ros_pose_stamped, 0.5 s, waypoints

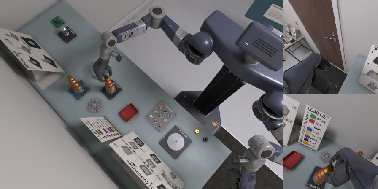R 471 -504 207, -2 22 -97, 100 -3 -3, 21, tips 15 21 124, 15 72 125, 6 43 74, -10 40 66, -21 40 59. L 443 290 325, 29 -18 -94, -54 -84 0, 32, tips 16 -14 124, 15 -79 125, 6 -43 74, -10 -40 66, -21 -39 59. Base. Camera 671 -17 1300, -23 -24 -94, -71 70 0
right_pose: {position: {x: 0.4713, y: -0.5043, z: 0.2074}, orientation: {x: -0.715, y: -0.690, z: -0.070, w: 0.089}}
right_gripper: {position: 0.0210}
right_thumb: {thumb_x: 0.0147, thumb_y: 0.0214, thumb_z: 0.1240}
right_index: {index_x: 0.0153, index_y: 0.0718, index_z: 0.1252}
right_middle: {middle_x: 0.0059, middle_y: 0.0430, middle_z: 0.0736}
right_ring: {ring_x: -0.0098, ring_y: 0.0405, ring_z: 0.0660}
right_little: {little_x: -0.0211, little_y: 0.0396, little_z: 0.0588}
left_pose: {position: {x: 0.4431, y: 0.2899, z: 0.3249}, orientation: {x: 0.944, y: -0.279, z: 0.169, w: 0.048}}
left_gripper: {position: 0.0324}
left_thumb: {thumb_x: 0.0155, thumb_y: -0.0138, thumb_z: 0.1240}
left_index: {index_x: 0.0146, index_y: -0.0791, index_z: 0.1252}
left_middle: {middle_x: 0.0060, middle_y: -0.0435, middle_z: 0.0742}
left_ring: {ring_x: -0.0098, ring_y: -0.0402, ring_z: 0.0661}
left_little: {little_x: -0.0213, little_y: -0.0387, little_z: 0.0594}
base: {forward: 0.0000, left: 0.0000, turn_left: 0.000}

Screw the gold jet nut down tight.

right_pose: {position: {x: 0.4705, y: -0.4978, z: 0.2001}, orientation: {x: -0.603, y: -0.711, z: -0.222, w: 0.285}}
right_gripper: {position: 0.0208}
right_thumb: {thumb_x: 0.0147, thumb_y: 0.0212, thumb_z: 0.1240}
right_index: {index_x: 0.0152, index_y: 0.0715, index_z: 0.1251}
right_middle: {middle_x: 0.0058, middle_y: 0.0432, middle_z: 0.0739}
right_ring: {ring_x: -0.0099, ring_y: 0.0405, ring_z: 0.0656}
right_little: {little_x: -0.0212, little_y: 0.0386, little_z: 0.0597}
left_pose: {position: {x: 0.4429, y: 0.2899, z: 0.3249}, orientation: {x: 0.944, y: -0.279, z: 0.169, w: 0.048}}
left_gripper: {position: 0.0322}
left_thumb: {thumb_x: 0.0156, thumb_y: -0.0139, thumb_z: 0.1240}
left_index: {index_x: 0.0146, index_y: -0.0792, index_z: 0.1252}
left_middle: {middle_x: 0.0062, middle_y: -0.0433, middle_z: 0.0737}
left_ring: {ring_x: -0.0098, ring_y: -0.0402, ring_z: 0.0659}
left_little: {little_x: -0.0206, little_y: -0.0390, little_z: 0.0593}
